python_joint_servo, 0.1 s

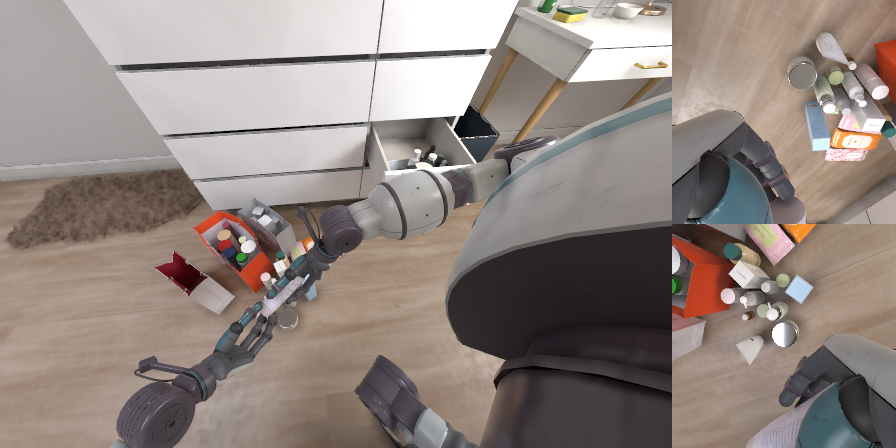R joints 50 65 -44 134 57 -50 153, 518 -118 431, 21 92 -32, 1 -33 -94, 70, tips 21 13 153, 30 103 154, 6 104 154. L joints 64 48 -62 124 -115 42 -16, 527 -51 414, 23 -97 -6, 25 0 97, 27, tips 22 -33 153, 29 -79 153, 6 -83 155. Torso joints 112. Camera 284 -57 1024, 36 -45 -82, -78 -62 0
right.servo_j([0.879, 1.135, -0.766, 2.336, 0.991, -0.879, 2.674])
right.gripper.move(0.070)
right.move_thumb(0.021, 0.013, 0.153)
right.move_index(0.030, 0.103, 0.154)
right.move_middle(0.006, 0.104, 0.154)
left.servo_j([1.126, 0.844, -1.083, 2.163, -2.008, 0.739, -0.288])
left.gripper.move(0.027)
left.move_thumb(0.022, -0.033, 0.153)
left.move_index(0.029, -0.079, 0.153)
left.move_middle(0.006, -0.083, 0.155)
torso.move(0.112)

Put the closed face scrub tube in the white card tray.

right.servo_j([0.879, 1.134, -0.766, 2.335, 0.991, -0.880, 2.674])
right.gripper.move(0.062)
right.move_thumb(0.021, 0.017, 0.153)
right.move_index(0.030, 0.098, 0.154)
right.move_middle(0.006, 0.099, 0.154)
left.servo_j([1.126, 0.844, -1.082, 2.162, -2.004, 0.737, -0.291])
left.gripper.move(0.012)
left.move_thumb(0.022, -0.053, 0.147)
left.move_index(0.029, -0.069, 0.150)
left.move_middle(0.007, -0.069, 0.150)
